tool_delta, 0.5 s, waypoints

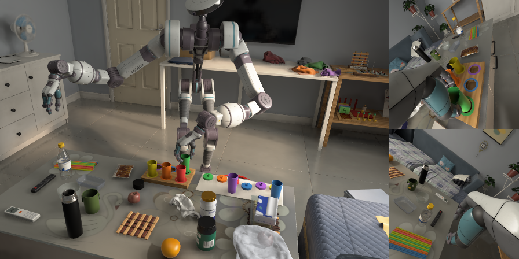R -778 613 1583, -1 100 -7, -20 -7 -98, 27, tips 21 25 153, 22 90 154, 9 54 93. L -30 846 1491, 0 100 0, 90 0 44, 44, tips 20 -23 153, 30 -89 155, 5 -87 154. Camera 967, 1 41 91, 100 -3 0

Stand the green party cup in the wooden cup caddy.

R500500500t500500500i500500500m500499500 L500500515500500500485t502489498i500508498m500503499
